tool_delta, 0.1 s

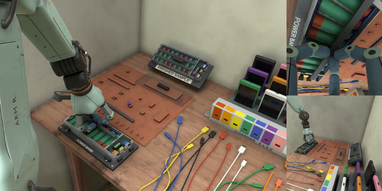R -118 569 578, 20 97 13, 62 -23 75, 7, tips 0 -17 133, 7 5 133, -7 5 133. Camera 608, 2 62 78, 100 -4 0

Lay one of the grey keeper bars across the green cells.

R501500503511500500493t500505498i496497497m504497497
